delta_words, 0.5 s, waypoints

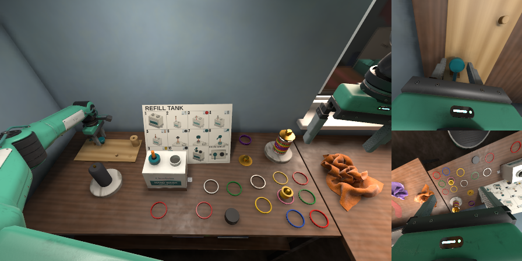R 304 277 242, 0 100 0, -98 0 19, 110. L -516 701 627, -1 100 0, -6 0 -100, 52. Base. Camera 749, 0 71 70, 100 0 0

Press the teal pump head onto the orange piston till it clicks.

R right 0 L right 1 up 1 away 1 tipaway 0 close 22 B500500500
